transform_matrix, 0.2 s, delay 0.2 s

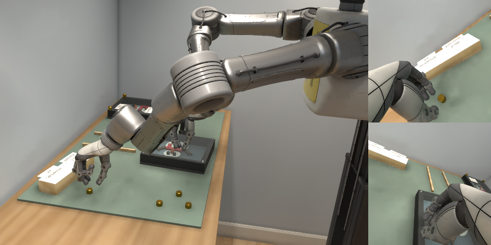R 508 -19 104, 6 10 -99, 88 -47 1, 10, tips 16 38 135, 25 64 136, 7 62 136, -11 44 72. L 731 212 62, 0 -1 -100, -100 5 0, 21, tips 16 -34 133, 25 -72 135, 6 -70 134, -11 -44 70. Base. Camera 353 1172 635, 12 -93 -35, -99 -15 6
right matrix: 0.470 0.880 0.061 0.508 0.874 -0.474 0.103 -0.019 0.120 0.005 -0.993 0.104; gripper: 0.010; thumb: 0.016 0.038 0.135; index: 0.025 0.064 0.136; middle: 0.007 0.062 0.136; ring: -0.011 0.044 0.072
left matrix: -0.046 -0.999 0.003 0.731 -0.999 0.046 -0.012 0.212 0.011 -0.004 -1.000 0.062; gripper: 0.021; thumb: 0.016 -0.034 0.133; index: 0.025 -0.072 0.135; middle: 0.006 -0.070 0.134; ring: -0.011 -0.044 0.070
base: 0.000 0.000 0.000

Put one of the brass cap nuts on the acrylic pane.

right gripper: 0.001; thumb: 0.016 0.041 0.134; index: 0.026 0.061 0.135; middle: 0.007 0.060 0.135; ring: -0.011 0.043 0.071
left matrix: -0.002 -1.000 0.006 0.742 -1.000 0.002 0.000 0.209 0.000 -0.006 -1.000 0.059; gripper: 0.030; thumb: 0.014 -0.028 0.134; index: 0.026 -0.074 0.135; middle: 0.006 -0.074 0.136; ring: -0.011 -0.043 0.072
